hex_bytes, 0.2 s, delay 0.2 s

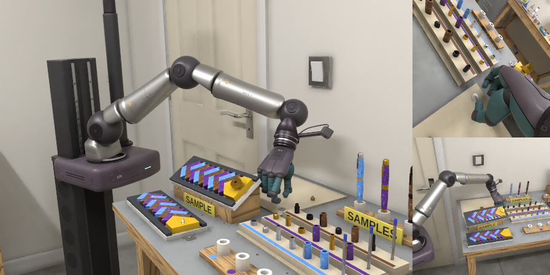R 172 408 1043, 0 100 0, -56 0 -83, 16, tips 17 25 106, 17 69 108, 6 44 74, -10 40 66, -21 39 59. Base. Camera 1295, -1 22 98, 100 4 0

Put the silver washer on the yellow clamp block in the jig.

807800853800800800D39800800800800800800800800800800800800800800800800800800
